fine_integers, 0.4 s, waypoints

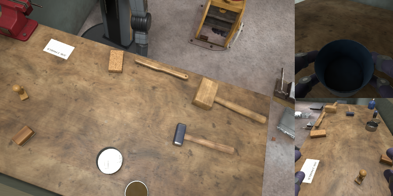R 687 -1 1138, -16 84 -52, 97 23 7, 151, tips 22 -87 176, 22 87 176, -22 87 176, -22 -87 176. L 468 517 307, 61 55 -56, 66 -75 -1, 85, tips 22 53 176, 22 -52 176, -22 -49 176, -22 51 176. Camera 854 693 1739, -37 -13 -92, -47 88 7
68686,-137,113794,-13527,-17821,-8423,15130,2211,-8745,17599,2211,8728,17604,-2211,8727,17604,-2211,-8726,17604,46794,51672,30726,-23512,-8897,-12385,8541,2214,5309,17567,2211,-5152,17586,-2211,-4882,17579,-2211,5092,17572

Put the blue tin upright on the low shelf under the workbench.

68647,-132,113814,-13520,-17821,-8422,15130,2211,-8739,17601,2211,8718,17607,-2211,8718,17607,-2211,-8718,17607,46760,51695,28264,-23602,-8994,-12346,7101,2211,3147,17322,2211,-1867,16986,-2211,-1620,16972,-2211,1789,16975
